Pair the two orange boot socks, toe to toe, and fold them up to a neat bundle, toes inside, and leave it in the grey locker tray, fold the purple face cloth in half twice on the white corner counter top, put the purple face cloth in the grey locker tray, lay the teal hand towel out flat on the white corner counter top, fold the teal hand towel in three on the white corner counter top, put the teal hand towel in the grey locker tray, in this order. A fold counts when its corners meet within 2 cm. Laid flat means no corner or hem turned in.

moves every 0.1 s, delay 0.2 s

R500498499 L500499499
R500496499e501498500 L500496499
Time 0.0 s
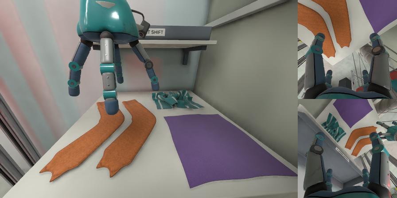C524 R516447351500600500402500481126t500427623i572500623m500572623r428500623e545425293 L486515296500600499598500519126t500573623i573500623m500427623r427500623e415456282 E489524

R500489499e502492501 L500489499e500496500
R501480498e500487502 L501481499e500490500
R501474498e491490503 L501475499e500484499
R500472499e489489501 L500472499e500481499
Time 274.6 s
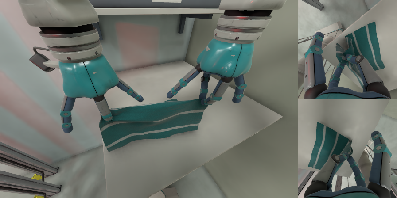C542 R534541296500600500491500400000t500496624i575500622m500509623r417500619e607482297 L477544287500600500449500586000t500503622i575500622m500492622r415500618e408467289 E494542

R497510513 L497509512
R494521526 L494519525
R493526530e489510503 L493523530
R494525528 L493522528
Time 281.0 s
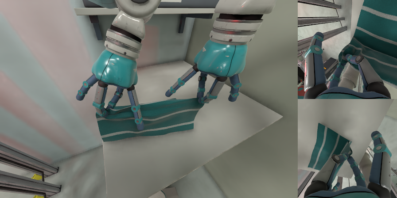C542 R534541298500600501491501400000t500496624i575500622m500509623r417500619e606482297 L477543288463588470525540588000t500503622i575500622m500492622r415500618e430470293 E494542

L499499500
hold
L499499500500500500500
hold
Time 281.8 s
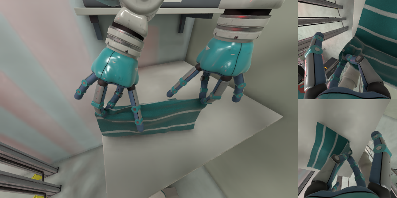C542 R534541297500600500491500400000t500496624i575500622m500509623r417500619e607482297 L477543287462587470525541588000t500503622i575500622m500492622r415500618e431469293 E494542

R493527531e489510503 L490526532499503488500
R494526529 L491525530501502488500
R496524526 L492524526504501487500
R496523524 L493523524505501487500
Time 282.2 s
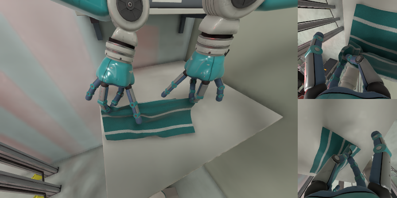C543 R532550307500600500491500400000t500496624i575500622m500509623r417500619e604485298 L475551297472591469533539586000t500503622i575500622m500492622r415500618e427474292 E494542

R495523524 L492523524506500487500
R495524524 L492523524506499487500
R495524523 L492523524506499487500
R496522521 L493521522506500487500
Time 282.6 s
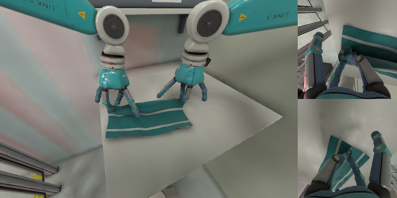C542 R529560318500600500491500400000t500496624i575500622m500509623r417500619e598490299 L473562308490596476539526588000t500503622i575500622m500492622r415500618e420480291 E494542

R497513513 L495513514
R499504505 L497504505502500497500
hold
L499499500
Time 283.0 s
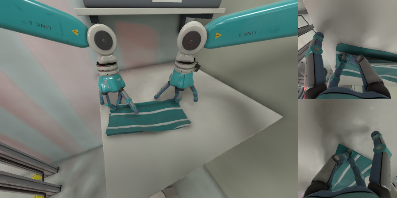C543 R528568326500600500491500400000t500496624i575500622m500509623r417500619e593494299 L471569315503598481541516590000t500503622i575500622m500492622r415500618e415486288 E494542

hold
hold
R502487490 L503488487499499504500
R504475481 L506476475498497509500
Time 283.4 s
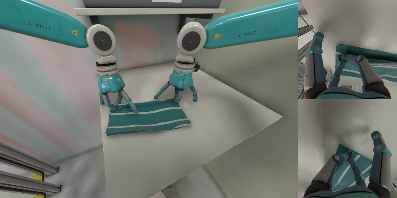C542 R527568326500600500491500400000t500496624i575500622m500509623r417500619e593494299 L471569315504598481541515590000t500503622i575500622m500492622r415500618e414487288 E494542

R504470477 L507471470497497511500
R504471477 L507472470497497511500
R505472476 L507473471497497512500e514479506
R506473474 L507474472496498512500
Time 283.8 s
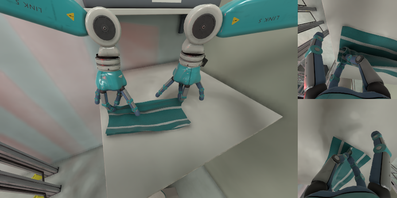C542 R529559318500600501491501400000t500496624i575500622m500509623r417500619e597491299 L473560306492597478536523591000t500503622i575500622m500492622r415500618e415481290 E494542

R507474471 L507476473496500513500
R507475468 L507478475496501514500
R508476467 L507479476496501514500
R508478469 L506480478497501512500
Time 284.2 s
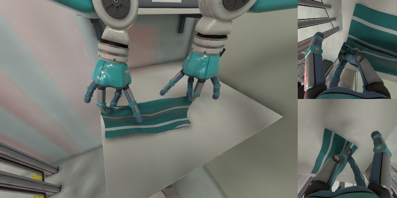C542 R531548307500600501491501400000t500496624i575500622m500509623r417500619e603485298 L475549294475593473529533590000t500503622i575500622m500492622r415500618e422473292 E494542

R505486480 L504487486498501508500
hold
L499499499
L499499500
